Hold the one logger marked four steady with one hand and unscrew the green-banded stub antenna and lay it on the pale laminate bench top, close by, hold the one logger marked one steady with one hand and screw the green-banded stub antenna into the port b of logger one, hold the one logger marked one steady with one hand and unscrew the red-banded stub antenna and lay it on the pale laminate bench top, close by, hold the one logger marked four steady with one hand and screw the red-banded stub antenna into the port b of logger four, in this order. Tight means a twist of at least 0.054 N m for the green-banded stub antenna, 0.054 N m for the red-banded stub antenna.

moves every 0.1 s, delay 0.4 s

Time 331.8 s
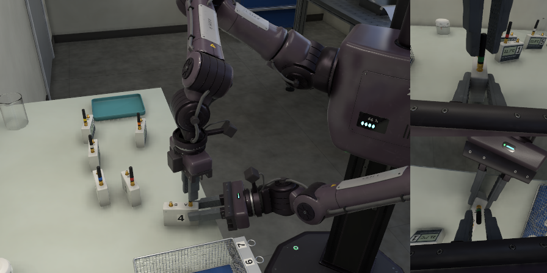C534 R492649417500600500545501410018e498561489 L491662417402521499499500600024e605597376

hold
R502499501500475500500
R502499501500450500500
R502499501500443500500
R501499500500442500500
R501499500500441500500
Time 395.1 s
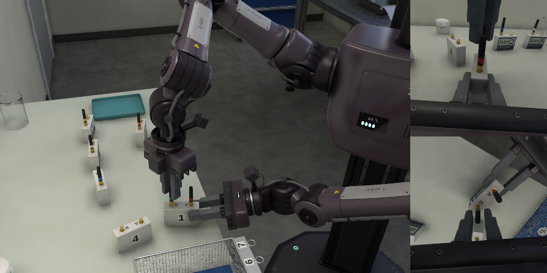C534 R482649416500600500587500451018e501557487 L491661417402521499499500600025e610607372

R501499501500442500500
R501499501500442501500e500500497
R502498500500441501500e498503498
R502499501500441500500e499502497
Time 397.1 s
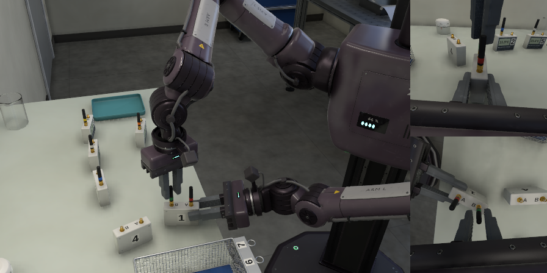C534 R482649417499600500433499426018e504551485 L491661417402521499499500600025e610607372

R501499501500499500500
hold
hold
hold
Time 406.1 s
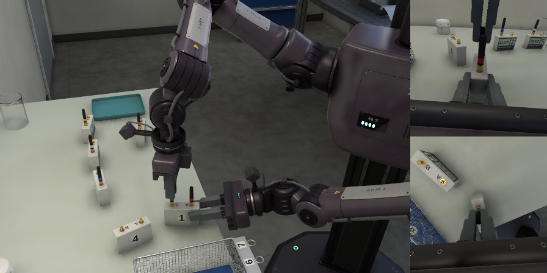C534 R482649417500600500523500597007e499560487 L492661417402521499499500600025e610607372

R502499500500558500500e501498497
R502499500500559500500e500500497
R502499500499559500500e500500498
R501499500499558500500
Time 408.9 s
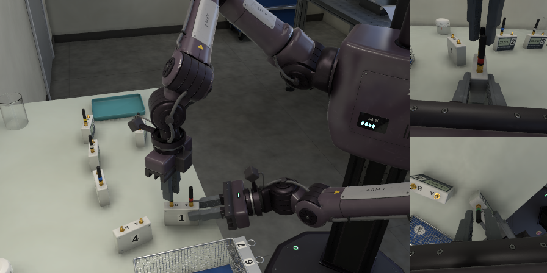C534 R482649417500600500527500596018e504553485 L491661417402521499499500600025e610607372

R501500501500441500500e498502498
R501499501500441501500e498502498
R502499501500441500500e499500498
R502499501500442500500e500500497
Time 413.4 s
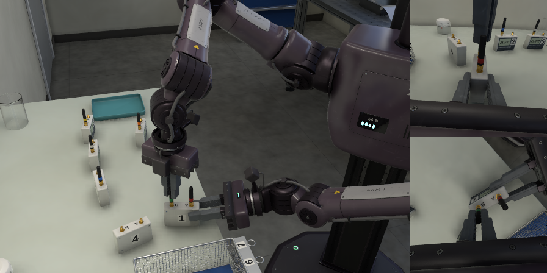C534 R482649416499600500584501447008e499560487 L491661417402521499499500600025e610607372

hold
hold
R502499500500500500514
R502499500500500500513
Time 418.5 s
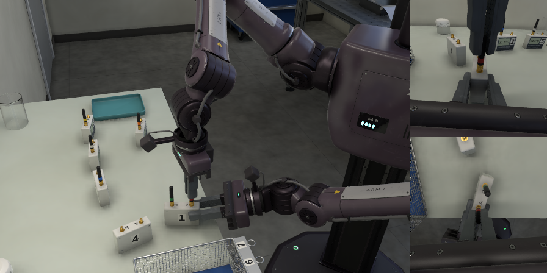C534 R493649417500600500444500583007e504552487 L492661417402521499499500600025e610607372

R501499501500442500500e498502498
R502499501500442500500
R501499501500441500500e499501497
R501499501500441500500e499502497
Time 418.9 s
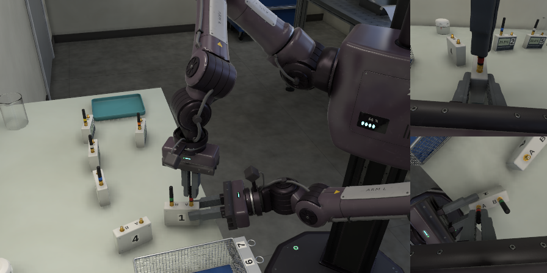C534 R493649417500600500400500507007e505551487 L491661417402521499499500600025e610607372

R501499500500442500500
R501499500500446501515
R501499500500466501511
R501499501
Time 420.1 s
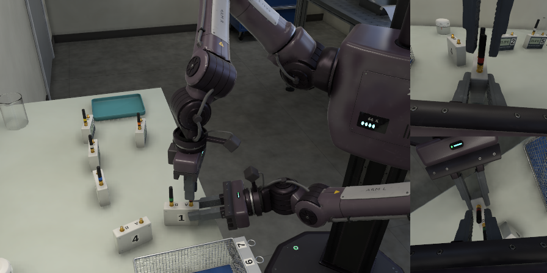C534 R493649417500600500474500403018e506549486 L491661417402521499499500600025e610607372

R502499500500558500500
R502499501500558500500
R501499501500558500500
R501499500500557500500e498503497
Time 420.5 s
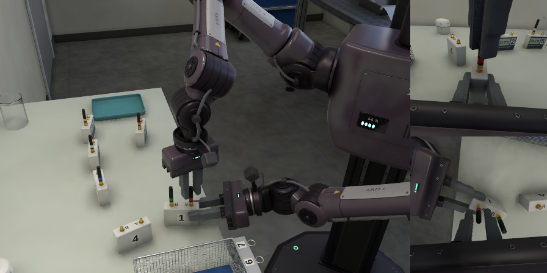C534 R493649417500600500405500468018e502555488 L491661417402521499499500600025e610607372

R501499500500557500500
R502499500500558501500e500500497
R502499501500558500500e501498497
R501499501500558500500
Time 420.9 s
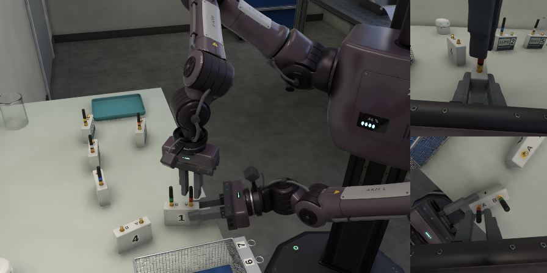C534 R493649417500600500410500544018e500558489 L491661417402521499499500600025e610607372

R501499500500558500500e499500498
R501499500500558500500
R501499500500557500500e499502498
R501499501500557500500e502497497
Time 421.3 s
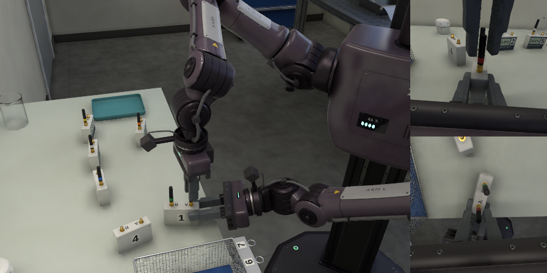C534 R493649417500600500488500599018e500559489 L491661417402521499499500600025e610607372

R501499501500558500500
R502499500500558500500e500500498
R501499501500558500500e501498497
R501498500500557500500
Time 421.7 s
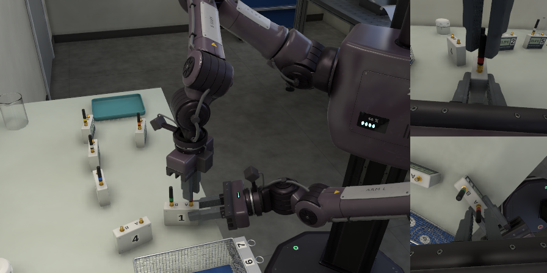C534 R493649417500600500569500572018e500558489 L491661417402521499499500600025e610607372

R502499500500558500500e499501497
R501500501500558500500e501499497
R501499501500558500500
R502499500500553500482
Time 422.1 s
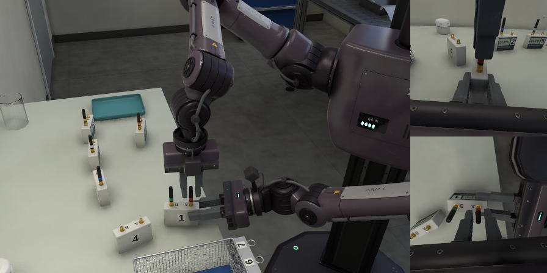C534 R493649417500600500600500492018e499559489 L491661417402521499499500600025e610607372

R501499501500533500500
hold
hold
R502499500500500500500
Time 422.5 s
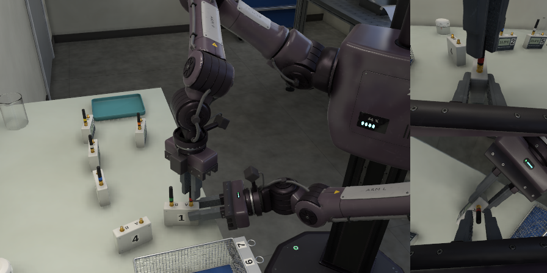C534 R493649417500600500565500424018e499559489 L491661417402521499499500600025e610607372

hold
hold
hold
R501499501500475500500
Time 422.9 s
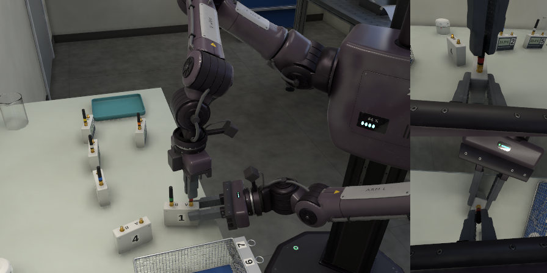C534 R493649417500600500541500409007e499560489 L491661417402521499499500600025e610607372

R501499501500450500500
R501499500500443500500
R502499500500442500500
R502499500500441500500
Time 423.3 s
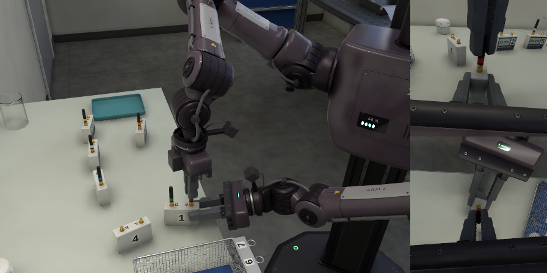C534 R493649417500600500555500416007e499559489 L491661417402521499499500600025e610607372

R502499501500441500500
R502499501500441500500
R502499501500442500500
R501499500500442500500e504495496
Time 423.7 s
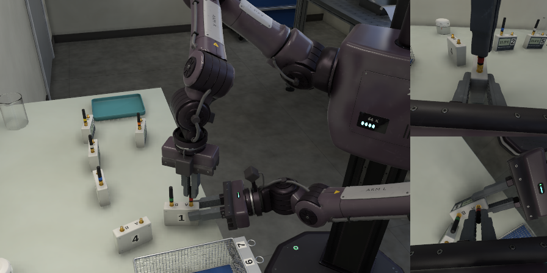C534 R493649417500600500598500478007e501556488 L491661417402521499499500600025e610607372

R501499500500441500500e500500498
R501499500500441500500e499501498
R502499501500442500500e499501498
R502499501500442500500e499501499
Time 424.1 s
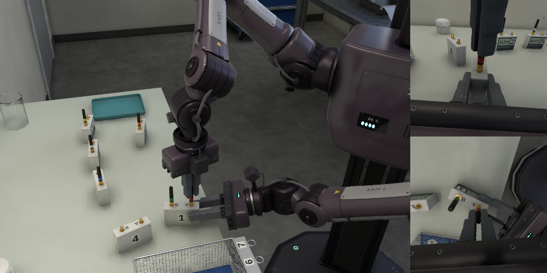C534 R493649417500600500578500563007e504552487 L492661417402521499499500600025e610607372

R502499501500441500500e499501499
R501499501500441500500
R501499500500442500500e499500498
R502499500500442500500
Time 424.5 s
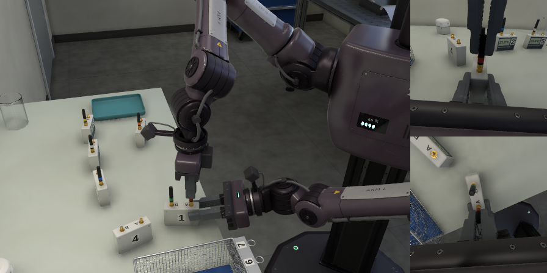C534 R493649417500600500488500599007e504552487 L491661417402521499499500600025e610607372

R501499501500441500500e498502498
R502499501500441500500e498502499
R501499501500441500500e497503498
R501499500500442500500
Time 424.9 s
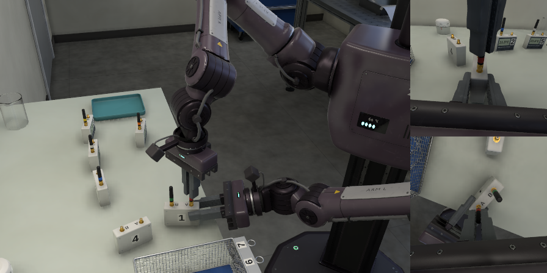C534 R493649417500600500421500562007e505551487 L491661417402521499499500600025e610607372

R501499500500442500500e500501497
R502499501500441500500e500501498
R501499501500441500500e498502498
R501499501500442500500e499500497
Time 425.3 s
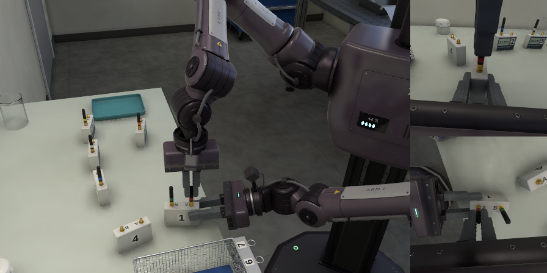C534 R493649417500600500406500466007e505551487 L491661417402521499499500600025e610607372

R501499500500446500514
R502499500500466500511
hold
hold
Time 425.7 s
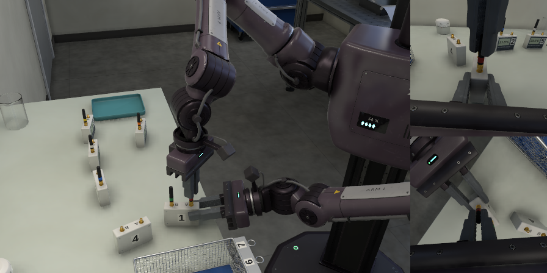C534 R493649417500600500458500409007e504552487 L491661417402521499499500600025e610607372

R501499501500500500500
hold
R501499500500504501500
R501499500500525501500
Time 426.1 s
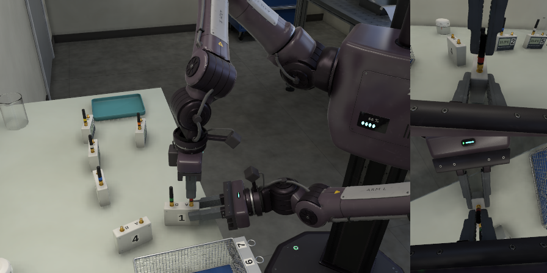C534 R493649417500600500497500400017e506550487 L491661417402521499499500600025e610607372

R501499501500547500500
R501499501500556500500
R502499500500558500500e490514501
R502499500499558500500
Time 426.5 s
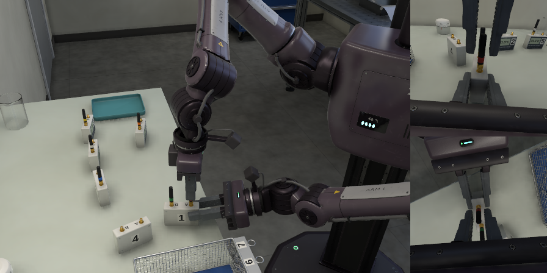C534 R493649417499600500490500400018e506550486 L491661417402521499499500600025e610607372

R501499501500558500500
R501499501500558500500
R501499500500558500500
R502499500500558500500e498501498
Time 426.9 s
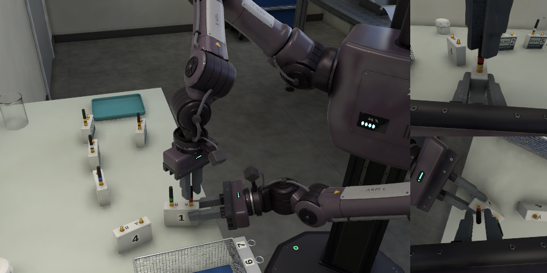C534 R493649417500600500413500451018e501556488 L491661417402521499499500600025e610607372

R502499500500558501500
R502499501500558501500e499501498
R501500501500558500500e501499498
R501499501500558500500
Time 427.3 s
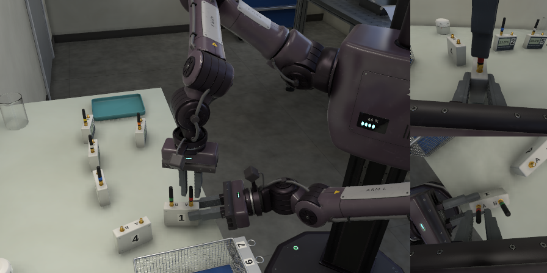C534 R493649417500600500404500527018e500558489 L491661417402521499499500600025e610607372

R501498500500558500500e501499498
R501499500500558500500
R501499500500558500500e499501498
R501499501500558500500e501498498
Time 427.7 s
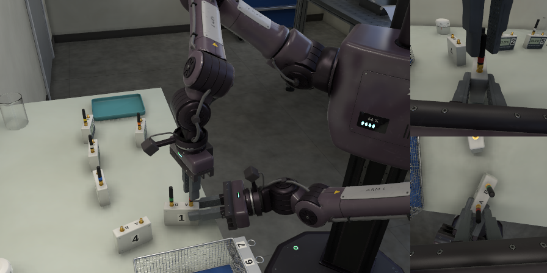C534 R493649417500600500471500596018e500558489 L491661417402521499499500600025e610607372

R502499501500557500500
R502499500500558500500e499501498
R501499500500558500500e500498497
R501499500500558501500
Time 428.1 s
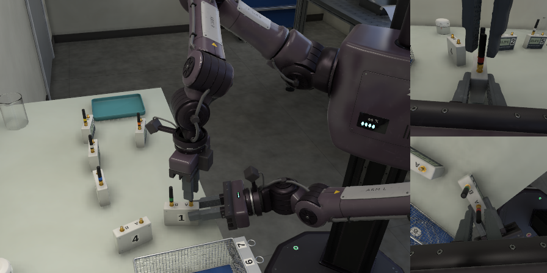C534 R493649417500600500556500583018e500558489 L491661417402521499499500600025e610607372

R502499501500558500500e501499498
R501499501500558500500
R501499500500558500500
R501500501500558500500
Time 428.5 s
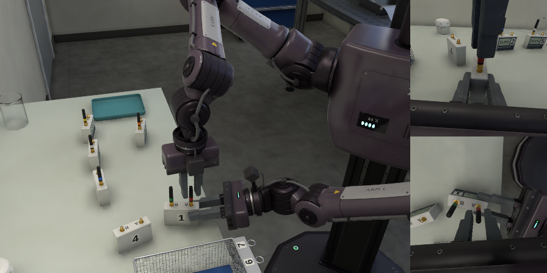C534 R493649417500600500598500520018e500558489 L491661417402521499499500600025e610607372

R501499501500554500482
R501499500500533500500
R502499500500511500500
hold
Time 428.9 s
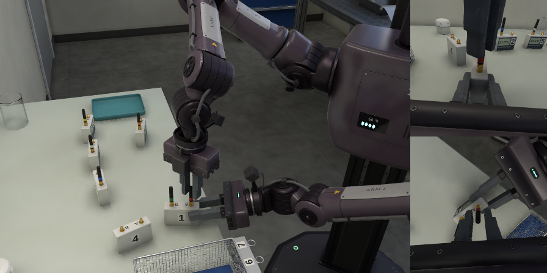C534 R493649417500600500577500436018e499559489 L491661417402521499499500600025e610607372

R502499501
hold
hold
hold
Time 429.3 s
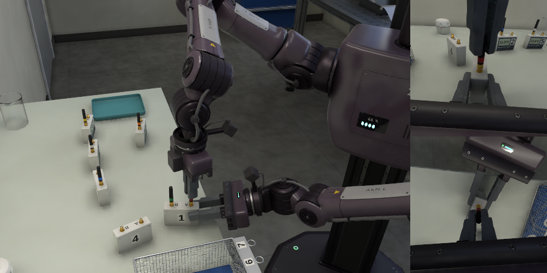C534 R493649417500600500545500411008e498561489 L491661417402521499499500600025e610607372

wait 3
R502499501
hold
hold
R502499501500475500500
R502499501500450500500
R502499501500442500500
R502499501500441500500
R502499501500441500500
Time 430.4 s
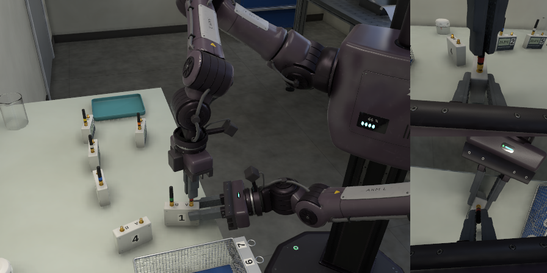C534 R493649417500600500550500413008e498561489 L492661417402521499499500600025e610607372

R502499501500441500500
R502499501500441500500
R501499501500442500500
R501499501500441501500
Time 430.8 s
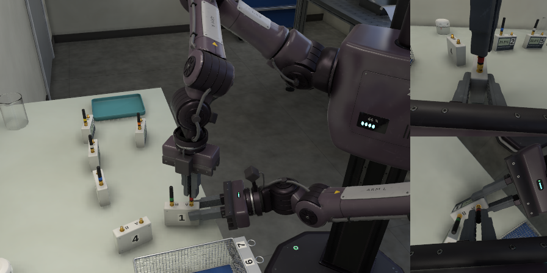C534 R493649417500600499596500473008e500558489 L492661417402521499499500600025e610607372

R502499501500441501500
R502499501501442500500e501497495
R502499501501442500500e498501496
R501499500500441500500e498502498
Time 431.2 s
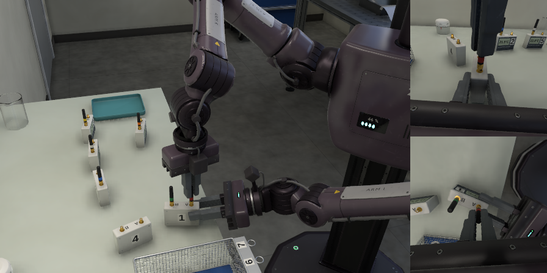C534 R493649417500600499581500558008e503554488 L491661417402521499499500600025e610607372

R501499501500441500500e500501498
R501499501500442500500e499501498
R502499501500442500500e499500497
R502499501500441500500e499501497 L501499500
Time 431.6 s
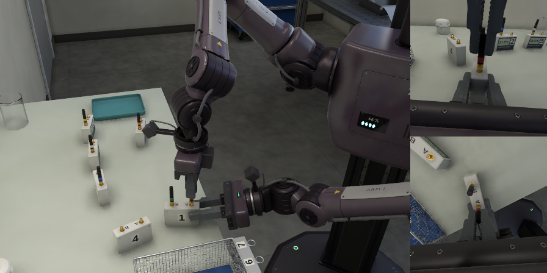C534 R493649417500600500505500600008e505551487 L492661417402521499499500600025e610607372

R502499501500441500500
R501499501500442500500e499501497
R502499501500442500500e498502497
R501499501500441500500e498503498
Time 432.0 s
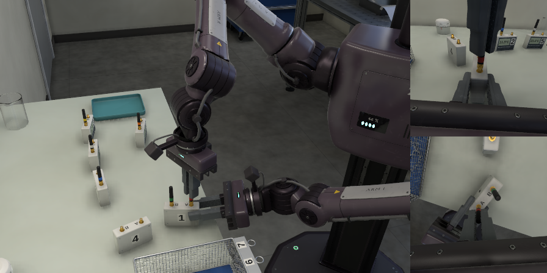C534 R493649417500600500425500566008e504551487 L491661417402521499499500600025e610607372

R502499501501441500500
R502499500501442500500e499501496
R502499500500442500500
R501499501500441500500e504495497
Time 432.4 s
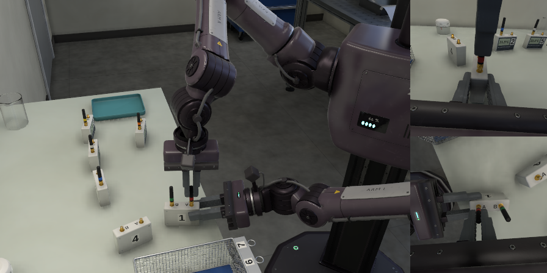C534 R493649417500600500404500472008e504552488 L491661417402521499499500600025e610607372

R501499501500445500514
R502499501500466500511
hold
hold
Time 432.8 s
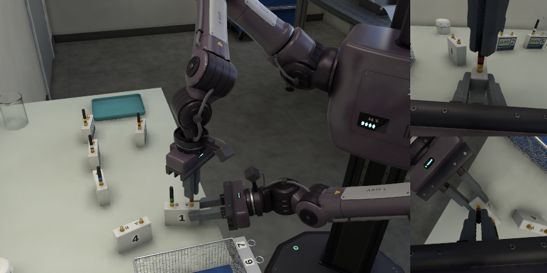C534 R493649417500600500462500407008e506550487 L492661417402521499499500600025e610607372

R501499500500504500500
R501499500500525500500
R501499501500547500500
R501499501500557500500
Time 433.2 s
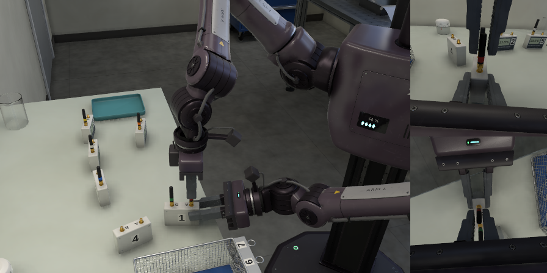C534 R493649417500600500503500400021e507549487 L491661417402521499499500600025e610607372

R501499500500559500500
R501499500500558500500e490513500
R502499500500558500500
R502499501500559500500
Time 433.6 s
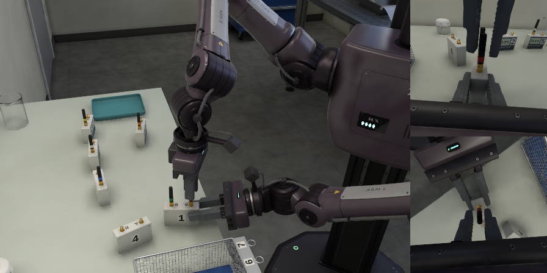C534 R493649417500600500456500410019e504552488 L491661417402521499499500600025e610607372

R501499501500559500500
R501499500500558500500
R501499500500558500500e499502497
R502499501500559500500
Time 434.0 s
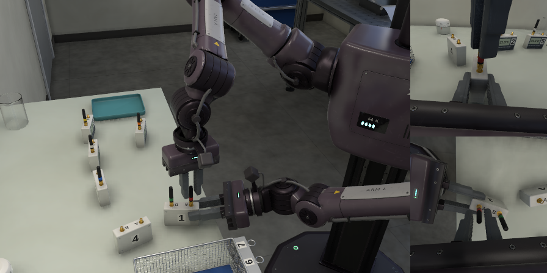C534 R493649417500600500405500468019e502556488 L491661417402521499499500600025e610607372

R502499501500559500500e500500498
R501500501500558500500
R501499500500558501500
R501499500500559500500e502496496
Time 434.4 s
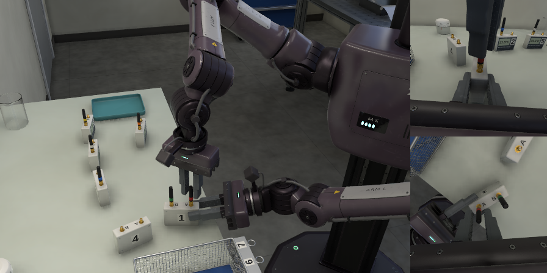C534 R493649417500600500416500554019e500558489 L491661417402521499499500600025e610607372

R501499500500559500500
R502498501500558500500e500499497
R502499501500558500500e500499498
R501499500500559500500
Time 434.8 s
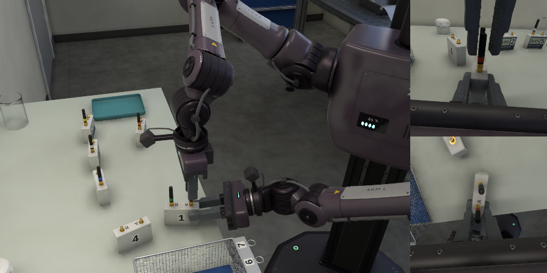C534 R493649417500600500490500599019e499559489 L491661417402521499499500600025e610607372

R501499500500559500500e501499497
R501499501500558500500
R502499501500558500500
R501500501500559500500e500499497
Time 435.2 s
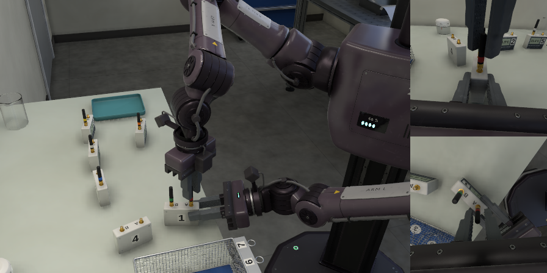C534 R493649417500600500571500570019e500558489 L491661417402521499499500600025e610607372

R501499500500559500500
R502498500500558500500
R501499501500554500482
R501499501500534500500
